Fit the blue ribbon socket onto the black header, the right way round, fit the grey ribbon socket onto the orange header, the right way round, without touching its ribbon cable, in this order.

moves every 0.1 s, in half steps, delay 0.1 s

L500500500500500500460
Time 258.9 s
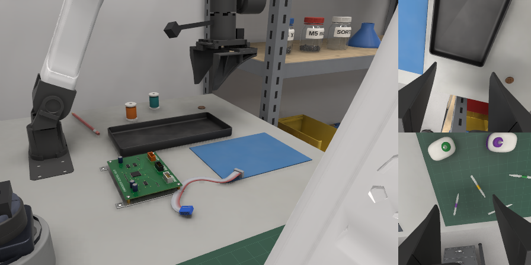C524 R573546291498600500457499590075 L508548423500600498455502589075

L497496486497498500460
L492490463493494501465
L486490433489488503500
L479492401480480505500
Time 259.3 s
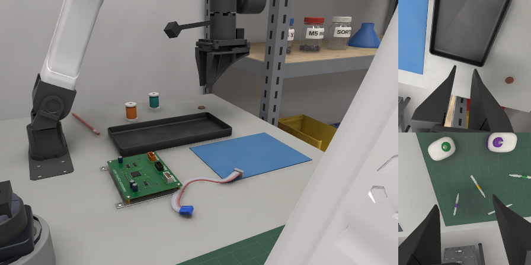C524 R573546291498600500457499590075 L508549421499600497454502589024

L479496362473474507500
L485498334467466506500
L488502317463458508500
L488504309457454511500
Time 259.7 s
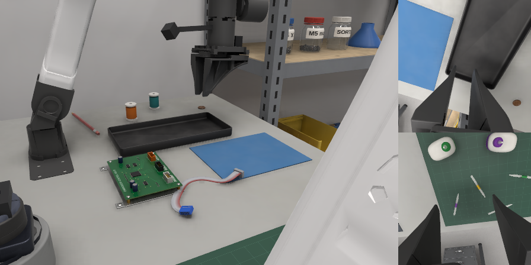C524 R573546291498600500457499590075 L505550403494599486447509584024

L490504305456450512500
L490504302456446512500
L491502300456446512500
L494500300455444510500
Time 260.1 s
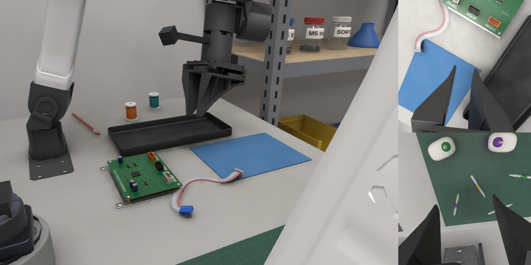C524 R573546291498600500457499590075 L501553378489594468432516571024

L498496305453446512500
L503496313455446510500
L507508335459450512500
L510526363464456515500
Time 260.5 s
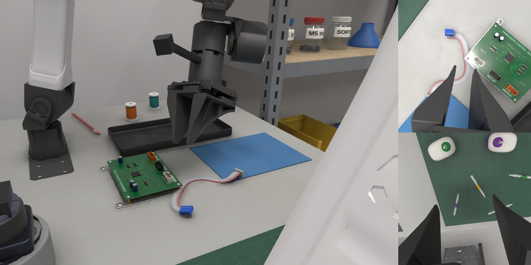C524 R573546291498600500457499590075 L497555353490587451419521554024

L513538398470464512500
L517542431477472508500
L519540457
L517538472
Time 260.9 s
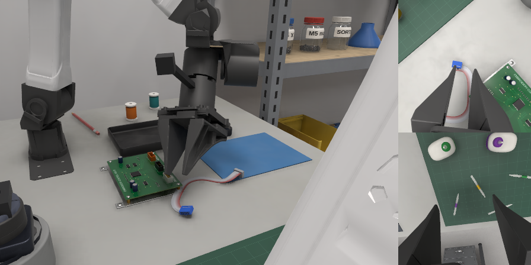C524 R573546291498600500457499590075 L497561342493581442411521541024

L512530480491492503500
L507520485
hold
hold
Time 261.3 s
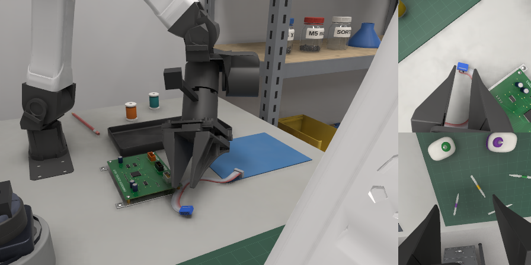C524 R573546291498600500457499590075 L499564341495581441410522538024

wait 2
L493506490496500504500
L499506493501502496500
L504508496504502487500
L504522493507506485500
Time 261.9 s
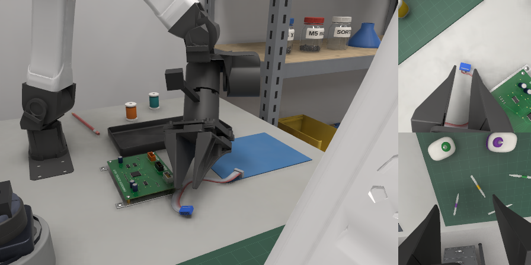C524 R573546291498600500457499590075 L500564340496580441411524538024

L502536493509508486500
L499544496510508490500
L496546499509506495500
L494544500508504500500
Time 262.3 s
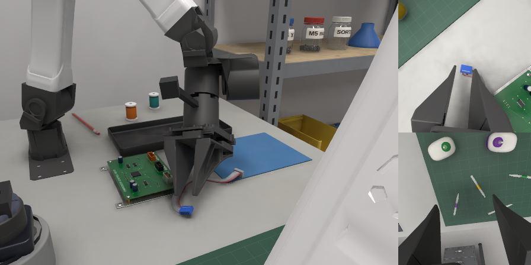C524 R573546291498600500457499590075 L500567339499582442413528541024

L493542501
L493532501506504503500
hold
hold
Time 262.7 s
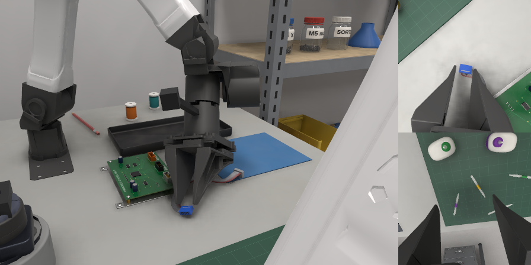C524 R573546291498600500457499590075 L500570339498582443413526541024

hold
hold
L494516500507504499500
L496514501509502497500
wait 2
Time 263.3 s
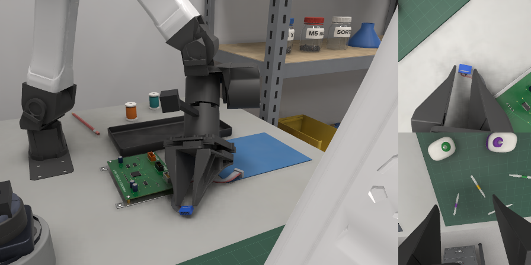C524 R573546291498600500457499590075 L500570339498583444413526542024

hold
hold
hold
L496510501504502499476
hold
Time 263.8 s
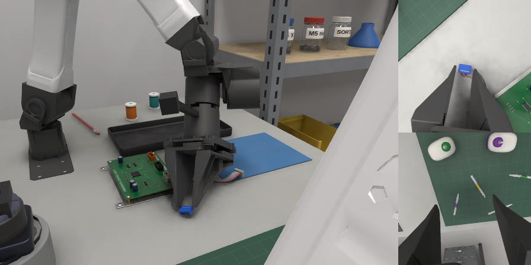C524 R573546291498600500457499590075 L500570339498583445413526542020

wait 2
L500504500501504499500
L506494500497506500500
L514490503497512497500
L522488509503520494500
L527476510510530485500
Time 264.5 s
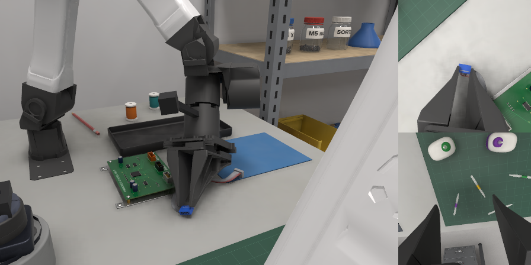C524 R573546291498600500457499590075 L501570339498583445414526544016

L524458513520538475500
L509454524535540467500
L489462544552538461500
L476464556566534453500
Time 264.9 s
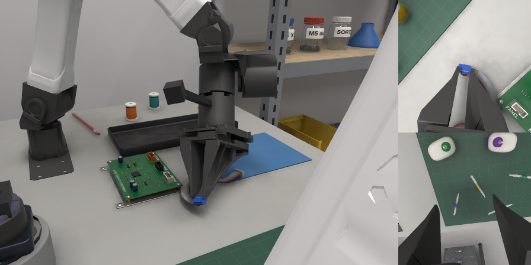C524 R573546291498600500457499590075 L505565340499587450423532556016

L477458569577526442500
L480462577585520435500
L473474584589510434500
L464486590595506434500
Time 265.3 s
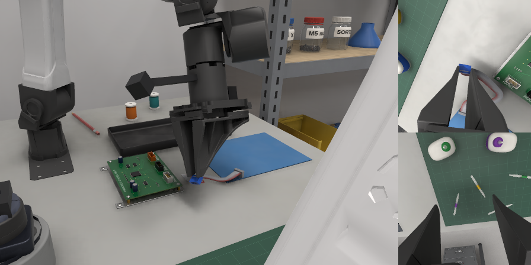C524 R573546291498600500457499590075 L503558345519595475440531574016

L461492593595504431500
L460494594593504432500
L459496595587504435500
L463496591578500439500
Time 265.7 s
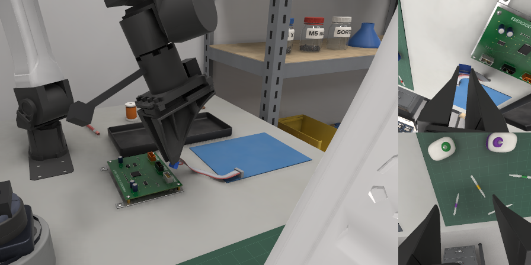C524 R573546291498600500457499590075 L493557354544589508454514588016

L470494584566498447500
L480494569550496457500
L489492555535494467500
L495494541
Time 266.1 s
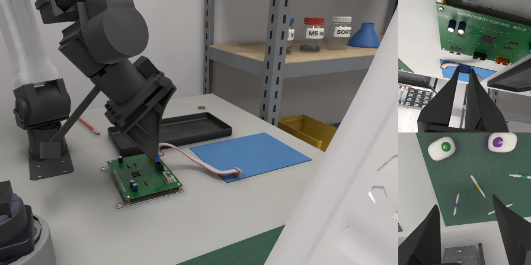C524 R573546291498600500457499590075 L487558362562573529459498591016

hold
L498496521
hold
hold
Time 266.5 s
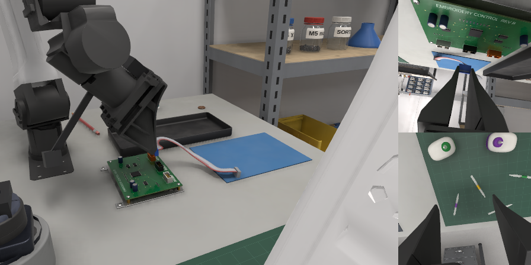C524 R573546291498600500457499590075 L487558365566567534457496590016

hold
hold
hold
L500506511503496497500
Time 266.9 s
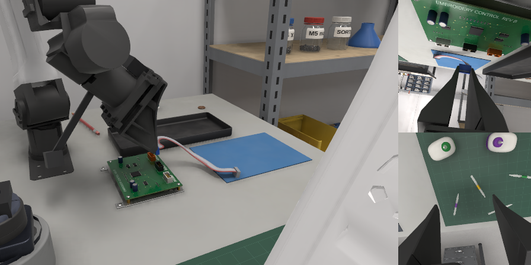C524 R573546291498600500457499590075 L487558365566567535457496590016

L504512513503492497500
L508518514
L510526516503490494500
L510530516503490494500
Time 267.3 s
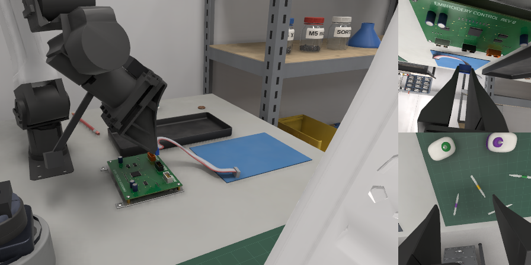C524 R573546291498600500457499590075 L487558366565567535456496590016

L510532516503490494500
L508526514502490493500
L510520510
L508514509
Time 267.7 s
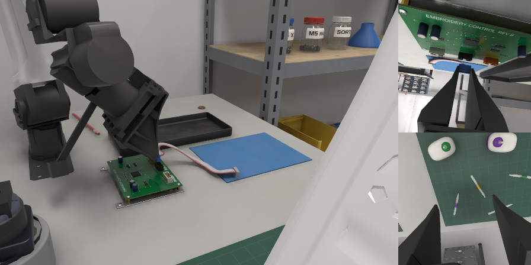C524 R573546291498600500457499590075 L488562367565566538454495589016

hold
hold
hold
hold
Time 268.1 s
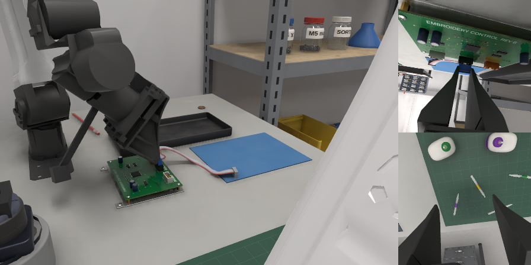C524 R573546291498600500457499590075 L488563367565566537453496588016

hold
L504504510
L504504507504494496500
hold
L504506507506494497500
hold
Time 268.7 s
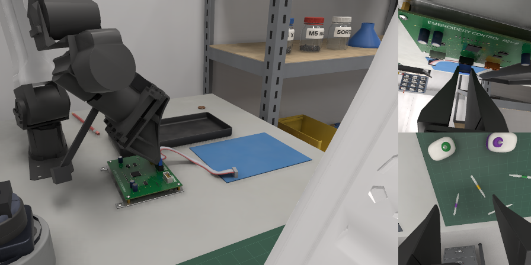C524 R573546291498600500457499590075 L488564367565566538453496588016

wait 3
L486514505503500509500
L466532505502504520500
L442554509502506534500
L415576518503506550500
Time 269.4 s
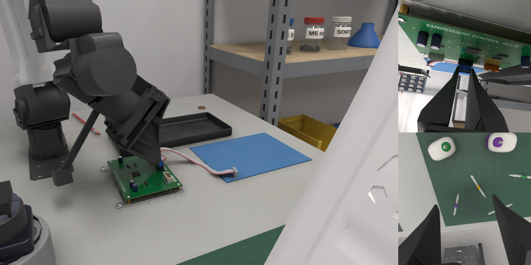C524 R573546291498600500457499590075 L488564366565566538453496588016

L383598529504508565500
L358612540506508578500
L354612541506508581500
L355608540
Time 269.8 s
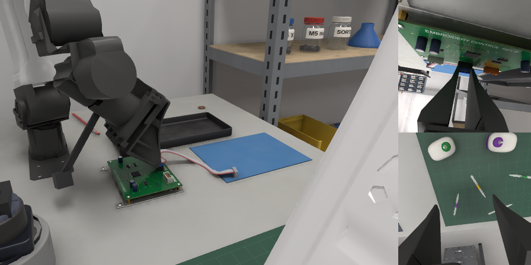C524 R573546291498600500457499590075 L487567367564567538453494588016

L358600537
L366592534504508574500
L405568522503508555500
L450538509502506528500
L489500497500502506500
L517474492502500487500
L523470492502498484500
hold
L510484493502500493500
L503496494503502500500
L500498494
L500498494501502501500
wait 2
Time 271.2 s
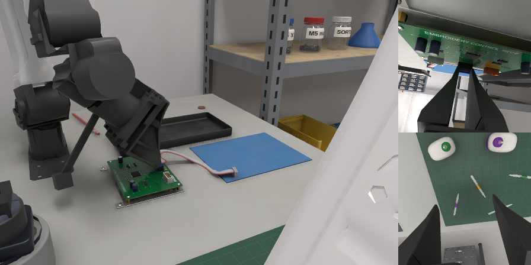C524 R573546291498600500457499590075 L488565366566565538453497588016

L500498494501502501510
L500498494501502501504
hold
hold
L502496493
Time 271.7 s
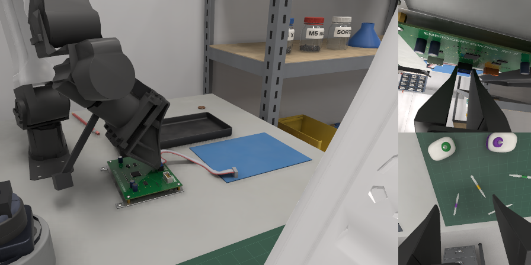C524 R573546291498600500457499590075 L488566366566565538453496588020

L500484489499500496500
L499470484497498494500
L492460477494500497500
L493452473490502504500
L512448478488506511500
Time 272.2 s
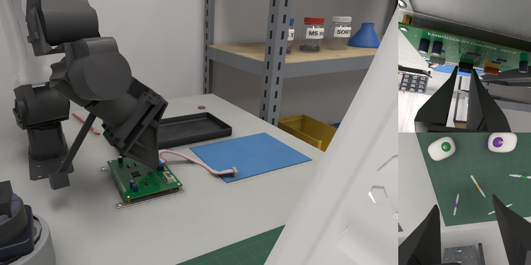C524 R573546291498600500457499590075 L487564364566566537454497589020

L537448484488514522507
L575456489487524535500
L612464495485536548500
L634486498483548561500
